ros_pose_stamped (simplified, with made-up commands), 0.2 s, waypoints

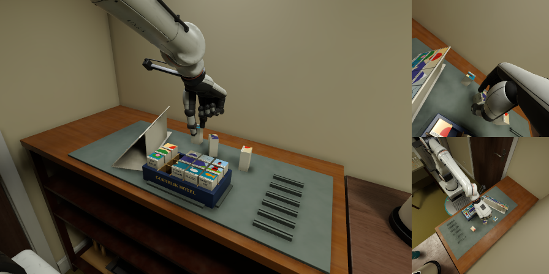R 664 50 128, 1 -1 -100, 100 5 1, 22, tips 21 36 177, 22 98 178, 9 60 103, -14 57 93, -31 56 84. Base. Camera 80 -277 436, 79 40 -46, 47 -88 5
pose: {position: {x: 0.6635, y: 0.0500, z: 0.1278}, orientation: {x: 0.688, y: 0.726, z: 0.000, w: 0.005}}
gripper: {position: 0.0221}
thumb: {thumb_x: 0.0212, thumb_y: 0.0356, thumb_z: 0.1766}
index: {index_x: 0.0215, index_y: 0.0976, index_z: 0.1784}
middle: {middle_x: 0.0092, middle_y: 0.0604, middle_z: 0.1033}
ring: {ring_x: -0.0139, ring_y: 0.0571, ring_z: 0.0932}
little: {little_x: -0.0308, little_y: 0.0557, little_z: 0.0836}
base: {forward: 0.0000, left: 0.0000, turn_left: 0.000}

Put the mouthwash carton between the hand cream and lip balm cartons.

pose: {position: {x: 0.7045, y: 0.0794, z: 0.1277}, orientation: {x: 0.704, y: 0.710, z: 0.019, w: 0.012}}
gripper: {position: 0.0220}
thumb: {thumb_x: 0.0211, thumb_y: 0.0354, thumb_z: 0.1767}
index: {index_x: 0.0214, index_y: 0.0962, index_z: 0.1783}
middle: {middle_x: 0.0092, middle_y: 0.0610, middle_z: 0.1046}
ring: {ring_x: -0.0140, ring_y: 0.0571, ring_z: 0.0923}
little: {little_x: -0.0305, little_y: 0.0566, little_z: 0.0829}
base: {forward: -0.0001, left: -0.0004, turn_left: 0.000}
